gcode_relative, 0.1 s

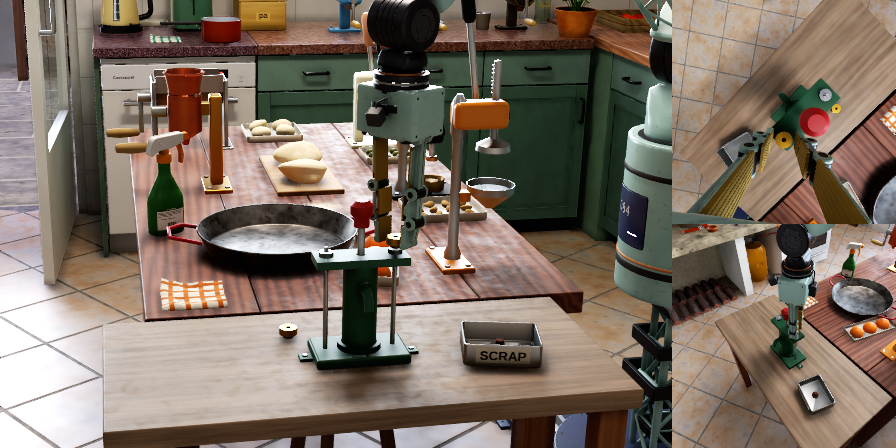R 763 433 982, 0 0 -100, 60 -80 0, 42. Camera 1190 2127 1562, -18 -93 -31, -98 18 1

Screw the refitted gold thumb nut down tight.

G91 G1 X0.0 Y0.0 Z0.0 A0.0 B0.0 C-0.3 S12.0
